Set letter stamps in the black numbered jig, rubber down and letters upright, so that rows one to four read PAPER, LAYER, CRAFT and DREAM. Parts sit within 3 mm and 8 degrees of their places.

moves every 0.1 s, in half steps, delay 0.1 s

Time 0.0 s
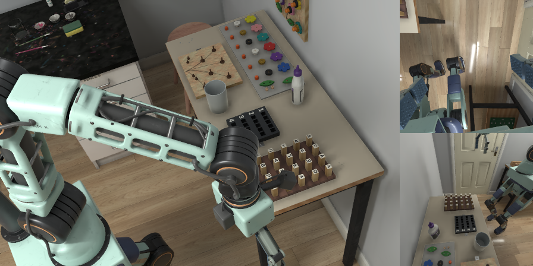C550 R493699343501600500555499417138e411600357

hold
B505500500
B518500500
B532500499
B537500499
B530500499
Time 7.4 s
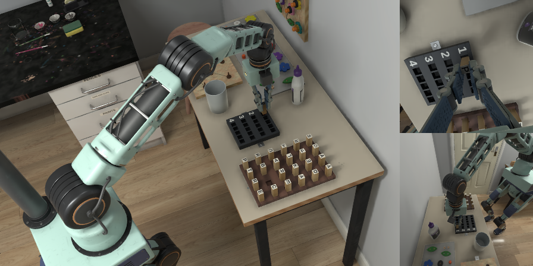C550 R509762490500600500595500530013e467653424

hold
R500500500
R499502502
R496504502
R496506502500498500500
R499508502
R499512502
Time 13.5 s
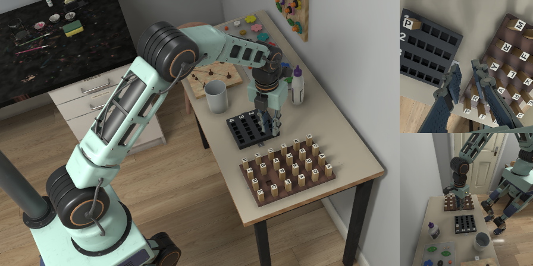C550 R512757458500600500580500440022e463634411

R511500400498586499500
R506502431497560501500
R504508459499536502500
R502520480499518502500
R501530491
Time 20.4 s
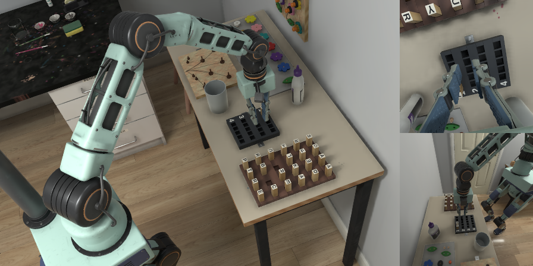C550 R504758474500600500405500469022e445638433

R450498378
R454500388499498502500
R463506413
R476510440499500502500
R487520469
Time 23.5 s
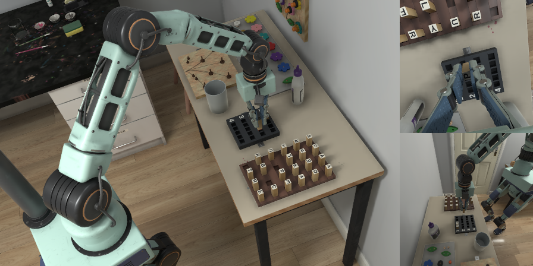C550 R505754469499600499405499469013e445634430

R525542549
R513536526
R506526509
hold
hold
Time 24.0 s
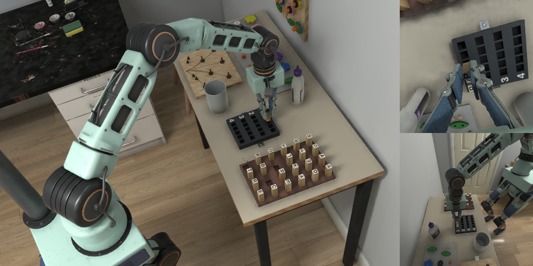C550 R511763482500600500405500469013e450648437

R500500500
hold
hold
hold
R500502500
R500506500
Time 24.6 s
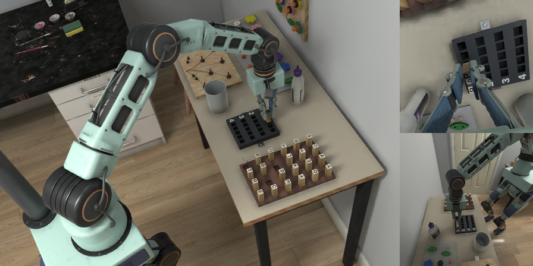C550 R511763481500600500405500469013e450648437

R500510500
R500510500
R500510500
R500510500
R500510500
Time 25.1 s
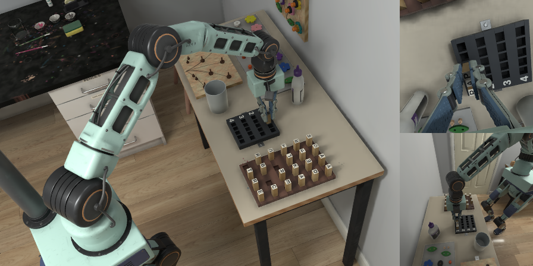C550 R511766481500600500405500469013e451650437

R500510500
R500508500
hold
hold
R500500500500500500510
R500500500500500500509
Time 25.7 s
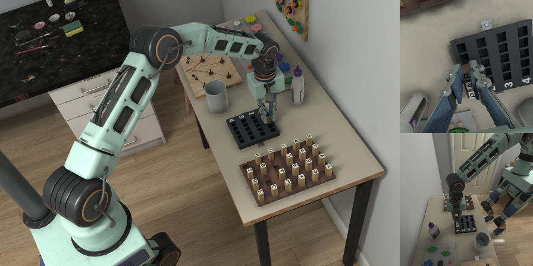C550 R511767482500600500405500469013e451651437

hold
hold
hold
hold
R500488500
R501476498
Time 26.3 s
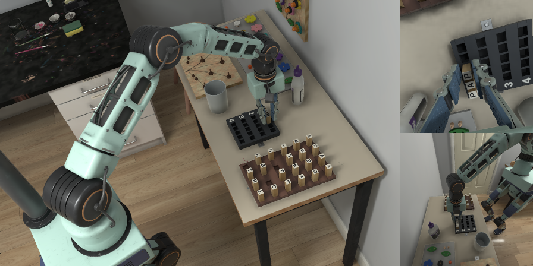C550 R511768482500600500405500469022e451651437

R499462497500498500500
R501458491500494500500
R504466473500480500500
R506480446499462502500
R510490415499440502500
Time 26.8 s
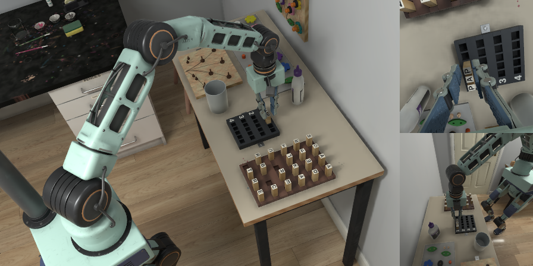C550 R511759479500600500407500462022e450644434

R513496390500422500500
R515498372500410500500
R516498365501404503500
R517500363501400503500
R515500369499404502500
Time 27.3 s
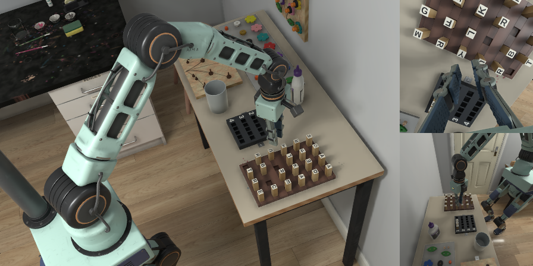C550 R515757449500600500456501410022e457631416

R513500383499414502500
R511500403499428502500
R507504434499450502500
R505510462500472500500
R501520484500488500500
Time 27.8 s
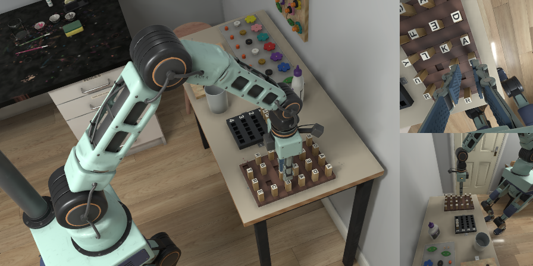C550 R518758420500600500526500403022e463625396

R499528494
R500532500
R500532500
R500528500
R500518500
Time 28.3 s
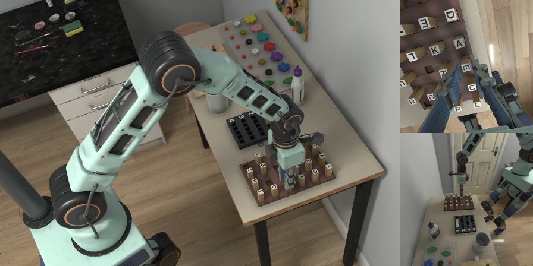C550 R518764418500600500531500405022e467628395

R500508500
hold
hold
hold
R500500500500500500485
hold
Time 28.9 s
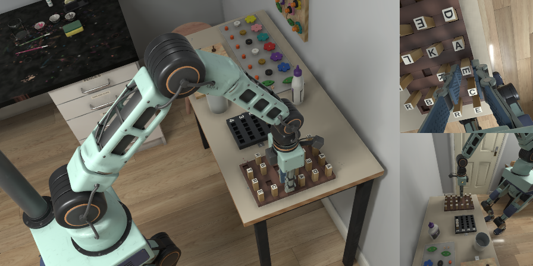C550 R518767418500600500531500405022e468630396

hold
hold
hold
hold
R500492500
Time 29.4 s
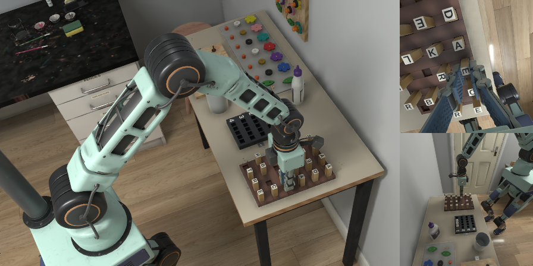C550 R518768418500600500531500405013e468630396

R500476500
R501458503500498500500
R498442506499496502500
R498440523499482502500
R495450553500460500500
